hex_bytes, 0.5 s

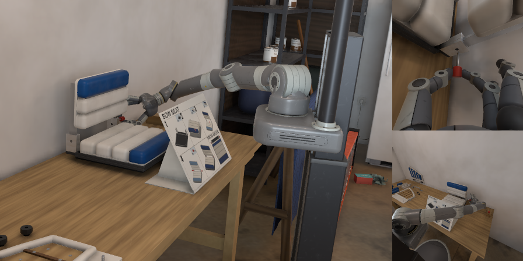R -293 591 2177, -79 42 -44, -54 -82 20, 14, tips 0 -21 175, 30 95 176, 0 17 177, -30 94 178. Base. Camera 679, 2 28 96, 100 -7 0

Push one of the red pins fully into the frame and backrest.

7A38327756F47C6686FF88008008008008008008008008008008008007FC800801
